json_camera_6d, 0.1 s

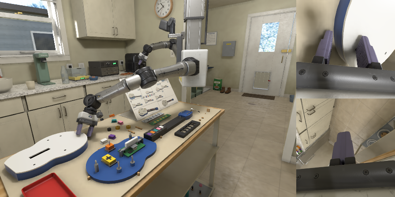R -90 -373 1719, -50 82 27, 86 50 6, 0. L -332 180 838, -14 93 -35, -75 -33 -58, 45. Base. Camera 436, -3 -96 -27
{"right": {"position": [-0.090, -0.373, 1.719], "rotation": [0.089, -0.267, 0.960, 0.863, 0.501, 0.059], "gripper": 0.000}, "left": {"position": [-0.332, 0.180, 0.838], "rotation": [0.651, -0.182, -0.737, -0.747, -0.328, -0.579], "gripper": 0.045}, "base": [0.000, 0.000, 0.000]}

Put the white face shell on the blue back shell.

{"right": {"position": [-0.088, -0.374, 1.722], "rotation": [0.089, -0.269, 0.959, 0.864, 0.500, 0.060], "gripper": 0.000}, "left": {"position": [-0.327, 0.187, 0.849], "rotation": [0.633, -0.183, -0.752, -0.764, -0.302, -0.570], "gripper": 0.043}, "base": [0.000, 0.000, 0.000]}
